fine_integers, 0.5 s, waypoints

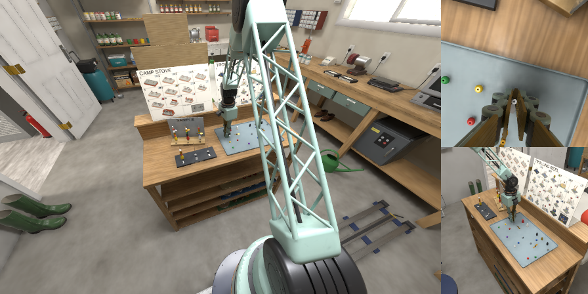R 837 -153 882, 0 0 -100, 99 11 0, 8. Camera 57 182 1582, 67 -25 -70, -34 -94 0
83700,-15300,88237,-20989,-23350,46,836

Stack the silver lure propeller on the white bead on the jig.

82411,-11293,96232,-21008,-23353,29,590
